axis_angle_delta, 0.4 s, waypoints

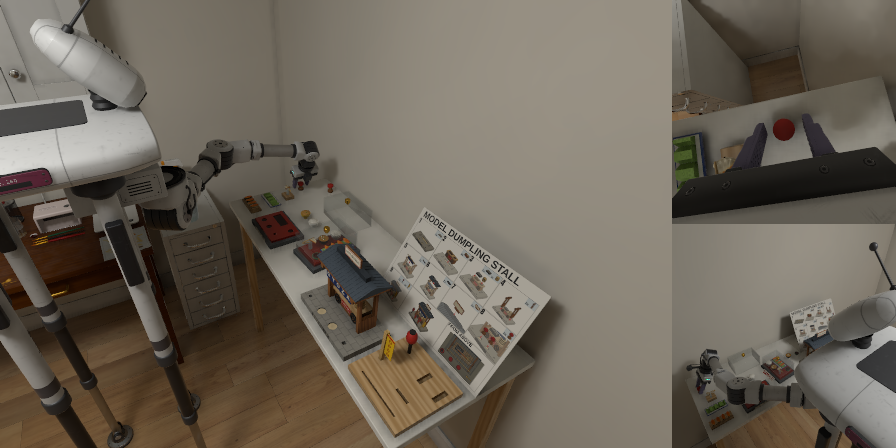R 834 372 30, 2 47 -88, 100 -3 0, 50. Base. Camera 149 -1020 862, 44 70 -56, 85 -53 1

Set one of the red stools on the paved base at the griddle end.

gripper: 0.0
base: 0.0 0.0 0.0
